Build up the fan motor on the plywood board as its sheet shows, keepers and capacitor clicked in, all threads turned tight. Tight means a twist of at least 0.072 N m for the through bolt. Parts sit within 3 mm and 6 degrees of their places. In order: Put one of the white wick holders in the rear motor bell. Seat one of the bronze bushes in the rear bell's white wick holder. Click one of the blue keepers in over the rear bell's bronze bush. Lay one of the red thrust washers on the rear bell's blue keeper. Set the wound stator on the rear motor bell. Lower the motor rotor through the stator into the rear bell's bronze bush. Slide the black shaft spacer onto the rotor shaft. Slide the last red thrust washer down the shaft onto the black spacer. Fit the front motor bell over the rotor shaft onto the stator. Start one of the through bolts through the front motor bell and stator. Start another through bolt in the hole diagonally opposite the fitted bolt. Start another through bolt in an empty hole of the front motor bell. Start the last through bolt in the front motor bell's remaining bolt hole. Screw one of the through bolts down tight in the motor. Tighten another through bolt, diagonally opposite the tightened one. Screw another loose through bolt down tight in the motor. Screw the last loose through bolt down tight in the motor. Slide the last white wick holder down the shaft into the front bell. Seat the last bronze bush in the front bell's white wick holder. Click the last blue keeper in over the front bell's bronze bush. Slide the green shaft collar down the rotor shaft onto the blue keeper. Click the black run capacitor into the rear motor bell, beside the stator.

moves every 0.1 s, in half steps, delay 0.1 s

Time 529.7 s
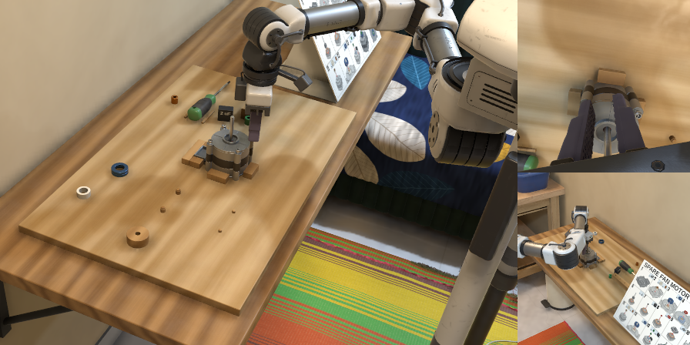C537 R516695542500600500512500401021e597638584

R464500454500390500500
R448502463500390500500
R440502479499390498500
R437502499499390498500
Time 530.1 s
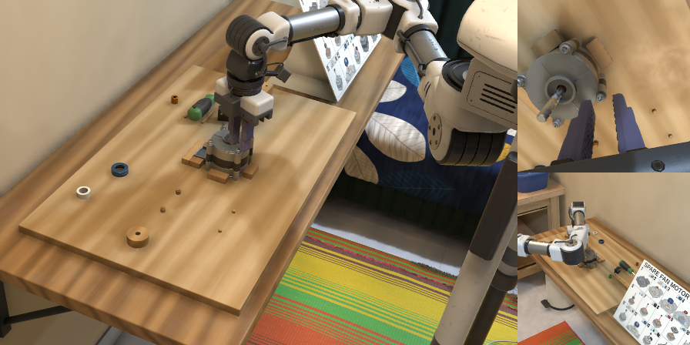C537 R507696533500600500580500440021e585640583

R445500516500390500500
R458500527500390500500
R469500530500390500500e487520498
R479500528500390500500
